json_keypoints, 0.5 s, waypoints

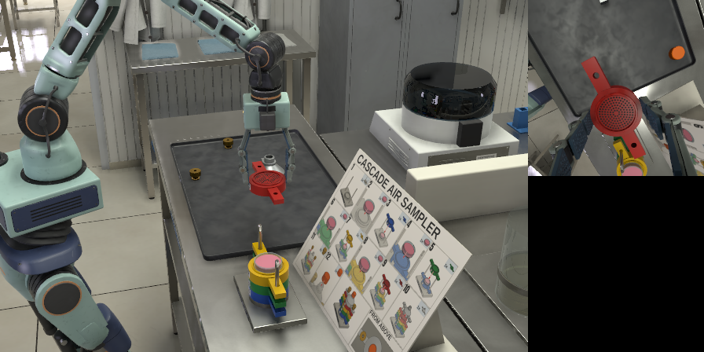R 385 -359 189, 1 1 -100, 85 -53 0, 80. Base. Camera -413 -1474 910, 51 72 -47, 81 -58 -1
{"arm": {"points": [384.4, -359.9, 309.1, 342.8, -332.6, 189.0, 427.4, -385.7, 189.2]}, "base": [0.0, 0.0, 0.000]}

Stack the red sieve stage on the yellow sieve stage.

{"arm": {"points": [249.8, -510.8, 315.2, 212.9, -486.5, 195.3, 286.7, -534.0, 195.1]}}
